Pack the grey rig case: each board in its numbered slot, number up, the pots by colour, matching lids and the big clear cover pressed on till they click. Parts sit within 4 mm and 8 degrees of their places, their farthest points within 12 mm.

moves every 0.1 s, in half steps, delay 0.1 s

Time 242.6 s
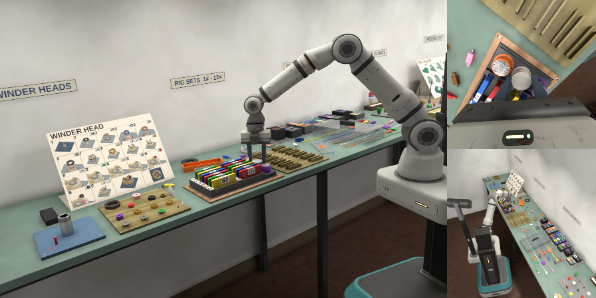C516 R520614592499600500596501474042e601511576

R500528500
R500530500
hold
R500530500
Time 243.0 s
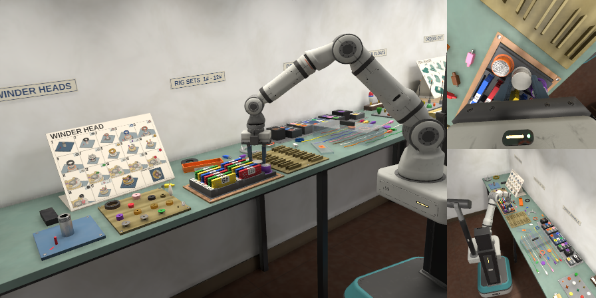C516 R520614592498600501597502474042e601511576

hold
R500526500
R500520500
R500512500
R500506500
R500502500500500500510
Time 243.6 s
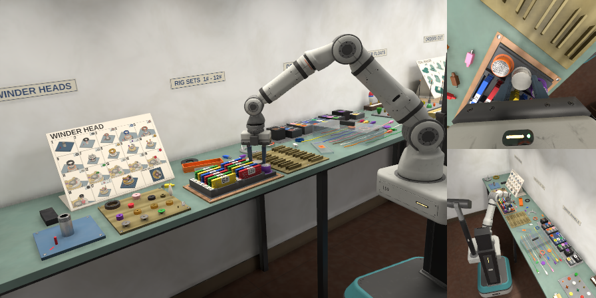C516 R520614592499600501597502474042e601511576

R500500500500500500505
hold
hold
hold
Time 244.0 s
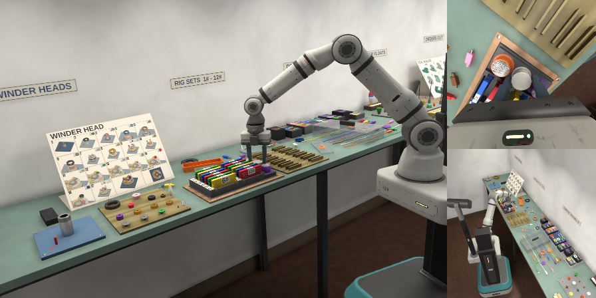C516 R520614592499600501597501474048e601511576

hold
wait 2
R500480500
R502456502
R515430509
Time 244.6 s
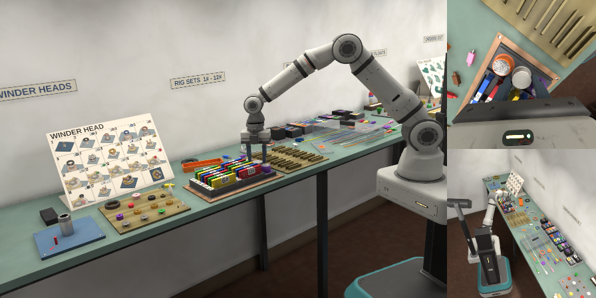C516 R520611592499600501597501474047e602510575

R531420520500498500500
R558440539500496500500
R579470555500494498507
R590492565500492498500
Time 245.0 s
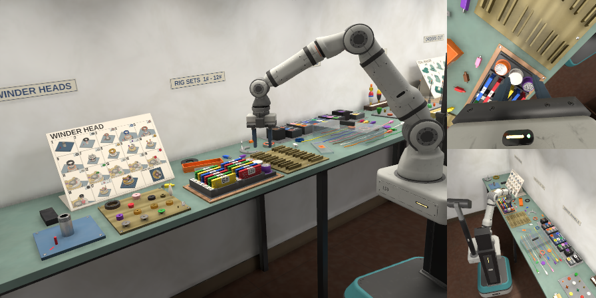C516 R529598598499600501597502476047e611504576

R590498565500492500500
R592500564500494500500
R592500564500494500500
R592500564500492498500
